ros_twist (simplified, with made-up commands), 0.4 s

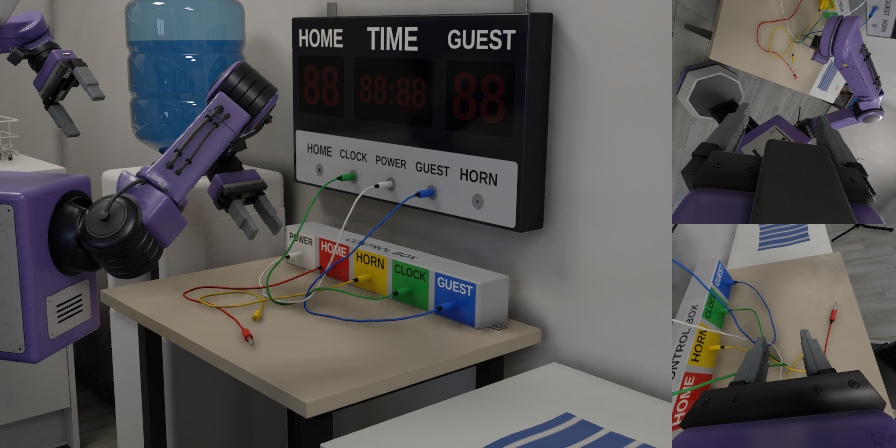R 447 -311 952, -37 -67 -64, -87 49 -1, 46. L 465 60 1150, -22 -67 -71, -19 -69 70, 94. Camera -1030 -910 1305, 93 29 -21, 30 -95 0

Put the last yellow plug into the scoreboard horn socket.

right_twist: {linear: {x: -0.074, y: 0.009, z: -0.078}, angular: {x: 0.00, y: 0.00, z: -0.71}}
right_gripper: {position: 0.046}
left_twist: {linear: {x: 0.000, y: 0.000, z: 0.000}, angular: {x: 0.00, y: 0.00, z: 0.00}}
left_gripper: {position: 0.094}
